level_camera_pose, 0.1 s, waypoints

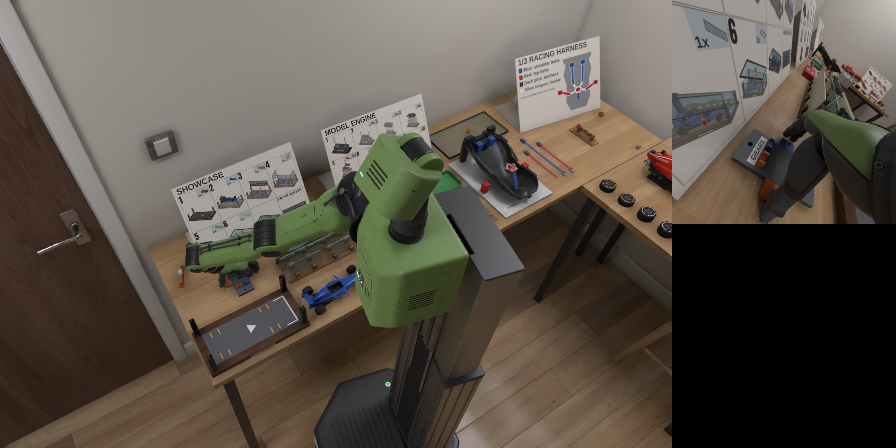R -327 1432 967, 1 100 0, 85 -1 53, 96, tips 15 -12 123, 24 106 124, 6 106 125, -10 40 66. Base. Camera 1447, 0 77 64, 100 0 0
R418858492501600500585499553096t500500500i500500500m500500500r500500500 B500500500

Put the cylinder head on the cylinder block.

R418858492500600501585499553094t500510501i500495501m500494500r500501499 B501500500
